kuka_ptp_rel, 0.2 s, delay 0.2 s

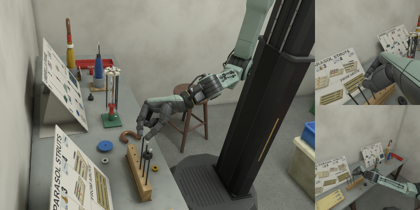R joints -42 -4 108 -40 -58 111, 563 285 216, 54 56 -63, 72 -69 0, 0, tips 19 42 149, 22 69 151, 8 53 89, -13 48 80. Torso joints 735. Base. Camera 759 895 757, -29 -78 -55, -96 27 12

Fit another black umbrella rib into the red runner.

PTP_REL {A1 -0.01, A2 0.31, A3 2.44, A4 1.03, A5 -2.10, A6 -2.03}
SET_thumb({thumb_x 1.0, thumb_y 7.2, thumb_z -2.6})
SET_index({index_x 1.1, index_y -7.1, index_z -3.5})
SET_middle({middle_x 0.1, middle_y 0.1, middle_z -3.3})
SET_ring({ring_x 0.0, ring_y 0.0, ring_z -4.1})
